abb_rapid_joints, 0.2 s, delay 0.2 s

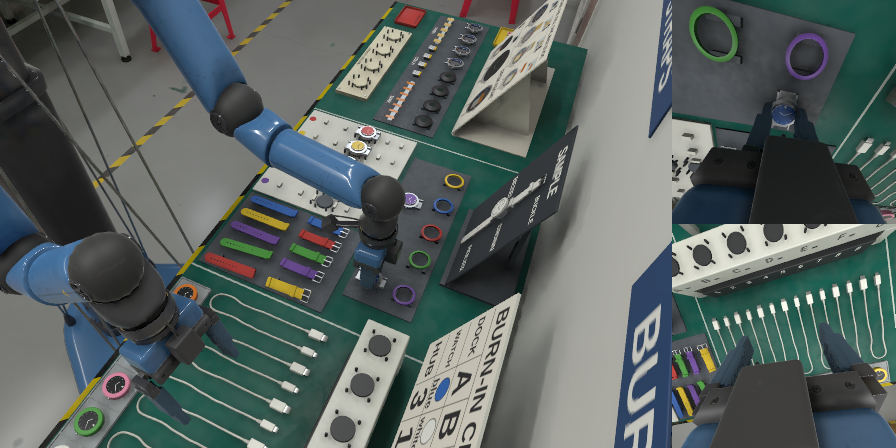R joints 2 10 122 0 -110 0, 527 -227 191, 39 0 -92, -2 -100 0, 94. L joints -8 30 63 0 -93 13, 609 146 20, 0 0 -100, 9 -100 0, 33. Torso joints 702. Camera 796 -383 858, -29 56 -78, 88 48 2
T_ROB_R: MoveAbsJ [1.6,10.4,122.1,0.4,-109.9,-0.4], vmax, fine, tool0;
T_ROB_R: g_MoveTo 94.0;
T_ROB_L: MoveAbsJ [-7.5,30.3,62.5,0.0,-92.7,12.5], vmax, fine, tool0;
T_ROB_L: g_MoveTo 32.8;
Set_torso [701.7];

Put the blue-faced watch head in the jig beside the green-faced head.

T_ROB_R: MoveAbsJ [1.6,10.4,122.2,0.3,-109.9,-0.5], vmax, fine, tool0;
T_ROB_L: MoveAbsJ [-7.4,29.8,66.0,-0.1,-95.7,12.4], vmax, fine, tool0;
T_ROB_L: g_MoveTo 22.8;
